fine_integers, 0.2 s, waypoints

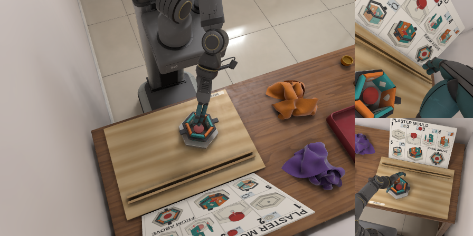R 416 -34 169, -5 -15 -99, 88 -47 2, 81, tips 13 -31 89, 18 110 89, 4 111 91. Base. Camera 729 -212 870, -39 12 -91, 32 95 -1
41602,-3379,16933,26076,15562,-1811,8060,1266,-3138,8891,1793,11016,8911,376,11096,9124,0,0,0

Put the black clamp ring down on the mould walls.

done
